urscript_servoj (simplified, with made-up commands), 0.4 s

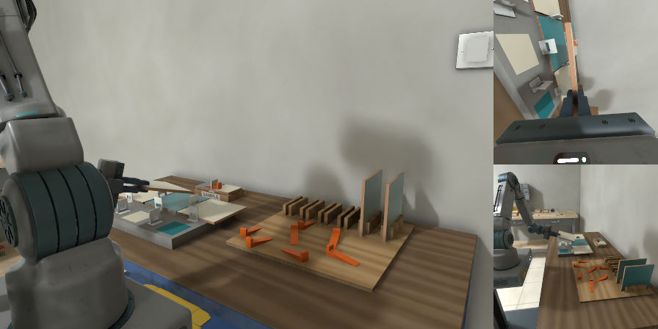R joints -84 32 -17 138 -97 63 80, 392 280 963, 95 -14 -29, 28 -6 96, 8. Torso joints 504. Base. Camera -132 -457 1202, 78 59 -21, 60 -80 -2
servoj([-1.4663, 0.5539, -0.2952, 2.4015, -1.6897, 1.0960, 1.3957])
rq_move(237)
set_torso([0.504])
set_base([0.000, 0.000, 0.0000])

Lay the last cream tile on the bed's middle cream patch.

servoj([-1.5746, 0.7129, -0.2539, 2.3714, -1.7085, 1.2329, 1.4160])
rq_move(255)
set_base([0.000, 0.000, 0.0001])
